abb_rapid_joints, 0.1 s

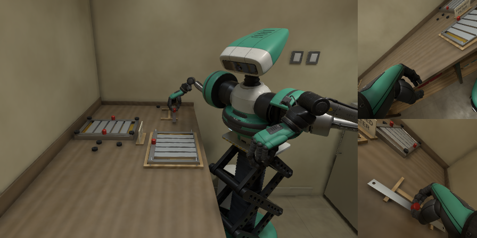R joints -37 10 92 131 72 -87 -17, 116 -571 48, 1 -1 -100, 87 -49 1, 13, tips 15 31 124, 23 59 125, 6 60 126, -10 43 56, -22 42 51. L joints 96 115 -59 140 113 -70 0, 327 310 194, -1 0 -100, -88 48 1, 16, tips 15 -31 125, 23 -61 126, 7 -62 126, -10 -40 66, -21 -39 59. Torso joints 212. Base. Camera 855 682 573, -49 -79 -38, -85 52 3
T_ROB_R: MoveAbsJ [-37.1,10.0,91.9,130.6,71.7,-87.2,-17.1], vmax, fine, tool0;
T_ROB_R: g_MoveTo 13.5;
T_ROB_R: Set_thumb [15.4,30.9,123.9];
T_ROB_R: Set_index [23.3,58.5,125.1];
T_ROB_R: Set_middle [5.7,60.1,125.6];
T_ROB_R: Set_ring [-9.9,42.6,55.8];
T_ROB_R: Set_little [-21.9,41.7,51.0];
T_ROB_L: MoveAbsJ [96.0,115.1,-59.5,139.7,112.9,-69.7,-0.1], vmax, fine, tool0;
T_ROB_L: g_MoveTo 15.6;
T_ROB_L: Set_thumb [15.5,-31.2,124.8];
T_ROB_L: Set_index [23.3,-61.5,125.7];
T_ROB_L: Set_middle [6.7,-62.0,125.6];
T_ROB_L: Set_ring [-10.0,-40.1,65.8];
T_ROB_L: Set_little [-21.5,-39.2,59.1];
Set_torso [211.8];
Set_base [0.0,0.0,0.0];

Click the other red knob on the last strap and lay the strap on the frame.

T_ROB_R: MoveAbsJ [-37.1,9.8,91.5,130.3,71.5,-87.2,-17.3], vmax, fine, tool0;
T_ROB_R: g_MoveTo 0.1;
T_ROB_R: Set_thumb [16.3,48.2,118.6];
T_ROB_R: Set_index [21.8,50.4,122.2];
T_ROB_R: Set_middle [5.6,52.3,122.9];
T_ROB_R: Set_ring [-10.0,42.9,55.5];
T_ROB_R: Set_little [-21.5,41.8,51.1];
T_ROB_L: MoveAbsJ [96.0,115.0,-59.3,139.8,112.9,-69.8,0.1], vmax, fine, tool0;
T_ROB_L: g_MoveTo 15.7;
T_ROB_L: Set_thumb [15.3,-31.4,125.0];
T_ROB_L: Set_middle [6.7,-62.0,125.7];
T_ROB_L: Set_ring [-10.0,-40.0,65.9];
T_ROB_L: Set_little [-21.2,-39.2,58.5];
Set_base [-0.1,-0.1,0.0];
